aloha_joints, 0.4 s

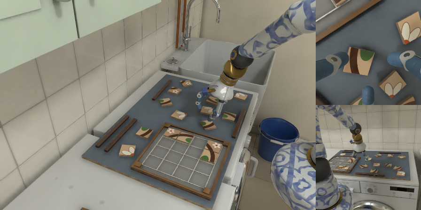R joints -38 22 -55 126 47 31 10, 488 -55 86, 32 1 -95, 47 -87 14, 58, tips 0 -37 147, 32 18 147, -32 18 147. Torso joints 519. Base. Camera 307 768 651, 36 -75 -55, -90 -44 2
[-0.666, 0.381, -0.955, 2.196, 0.822, 0.537, 0.170, 0.41, 0.000, -0.037, 0.147, 0.032, 0.018, 0.147, -0.032, 0.018, 0.147, 0.519, 0.000, 0.000, 0.000]

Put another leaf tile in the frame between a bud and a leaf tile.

[-0.331, 0.374, -0.886, 2.257, 0.948, 0.552, -0.255, 0.41, 0.000, -0.037, 0.147, 0.031, 0.018, 0.147, -0.031, 0.018, 0.147, 0.519, 0.000, 0.000, 0.000]
